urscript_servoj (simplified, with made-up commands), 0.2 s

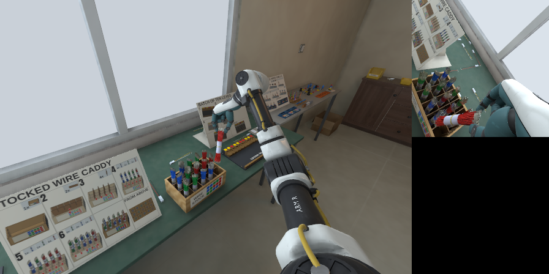R joints 53 53 76 69 -103 -35, 508 -518 1100, 0 0 -100, 84 55 0, 10, tips 16 29 124, 16 64 125, 7 45 63, -10 43 56, -21 40 53. Torso joints 349. Base. Head -40 32. Camera 78 -64 1470, 63 -55 -55, -64 -76 2
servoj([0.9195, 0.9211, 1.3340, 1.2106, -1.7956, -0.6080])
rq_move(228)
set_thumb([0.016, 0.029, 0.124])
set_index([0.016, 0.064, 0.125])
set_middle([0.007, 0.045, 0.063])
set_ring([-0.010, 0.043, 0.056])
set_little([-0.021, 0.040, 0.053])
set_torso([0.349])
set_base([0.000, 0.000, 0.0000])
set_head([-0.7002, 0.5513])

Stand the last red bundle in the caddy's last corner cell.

servoj([0.8759, 0.9393, 1.3772, 1.2191, -1.7564, -0.6063])
rq_move(255)
set_thumb([0.017, 0.047, 0.119])
set_index([0.018, 0.046, 0.120])
set_base([0.000, 0.000, -0.0001])
set_head([-0.6982, 0.5512])
